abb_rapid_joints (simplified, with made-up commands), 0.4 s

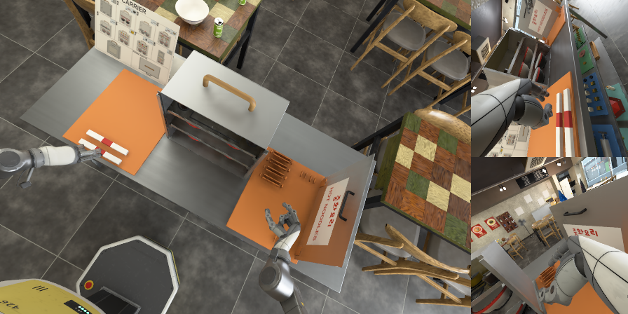R joints 78 98 -121 114 -48 -33 -139, 605 -409 276, 63 62 -46, 70 -71 0, 31, tips 13 18 134, 16 84 136, 6 47 80, -11 44 71. L joints 23 90 -73 125 -35 -20 68, 470 344 110, 48 18 -86, -52 85 -11, 32, tips 23 -70 120, 26 -119 132, 7 -117 135, -11 -43 71. Torso joints 809. Base. Camera 382 -204 1077, 37 1 -93, 44 -88 17
T_ROB_R: MoveAbsJ [77.9,97.8,-121.2,114.2,-48.0,-32.9,-138.6], v10, fine, tool0;
T_ROB_R: g_MoveTo 31.3;
T_ROB_R: Set_thumb [13.2,17.7,133.9];
T_ROB_R: Set_index [15.9,83.8,135.5];
T_ROB_R: Set_middle [6.5,46.7,79.8];
T_ROB_R: Set_ring [-10.7,43.6,71.0];
T_ROB_L: MoveAbsJ [22.6,90.4,-73.4,125.0,-35.1,-20.5,67.5], v10, fine, tool0;
T_ROB_L: g_MoveTo 32.0;
T_ROB_L: Set_thumb [22.9,-69.5,120.2];
T_ROB_L: Set_index [25.7,-118.7,132.5];
T_ROB_L: Set_middle [6.9,-116.8,135.0];
T_ROB_L: Set_ring [-10.9,-43.3,70.9];
Set_torso [809.0];
Set_base [0.0,0.0,0.0];

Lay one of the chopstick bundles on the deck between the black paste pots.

T_ROB_R: MoveAbsJ [77.9,97.7,-121.2,114.2,-48.0,-33.0,-138.7], v10, fine, tool0;
T_ROB_R: g_MoveTo 31.6;
T_ROB_R: Set_thumb [12.9,17.8,133.8];
T_ROB_R: Set_index [15.8,83.6,135.5];
T_ROB_R: Set_middle [6.2,46.8,79.4];
T_ROB_R: Set_ring [-10.7,43.8,70.6];
T_ROB_L: MoveAbsJ [-4.7,75.1,-41.5,112.1,-50.9,-9.7,98.6], v400, fine, tool0;
T_ROB_L: g_MoveTo 32.1;
T_ROB_L: Set_thumb [22.7,-69.5,120.2];
T_ROB_L: Set_index [25.7,-118.0,133.0];
T_ROB_L: Set_middle [6.9,-116.9,135.0];
T_ROB_L: Set_ring [-10.9,-44.0,70.4];
Set_base [0.0,-0.1,0.0];
